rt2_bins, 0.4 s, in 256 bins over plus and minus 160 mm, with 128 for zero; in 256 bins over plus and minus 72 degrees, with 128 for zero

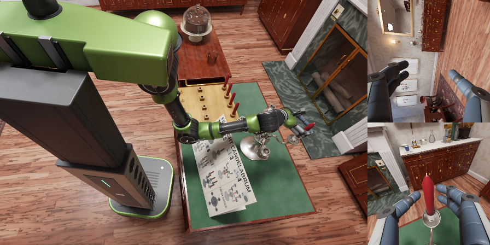R 149 -857 1103, -9 -92 -39, -100 10 1, 32, tips 0 -25 146, 12 24 147, -12 24 146. L 501 325 1083, 95 24 -18, -17 -4 -98, 80, tips 0 49 146, 12 -48 147, -12 -48 147. Base. Camera -347 -345 1817, 53 5 -85, 12 -99 2

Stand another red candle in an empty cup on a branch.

0 143 167 136 128 128 129 179 128 126 128 128 131 128 128 130 128 128 128 128 128 128 128 93 128 128 128 128 128 128 128 128 128 128 128 128
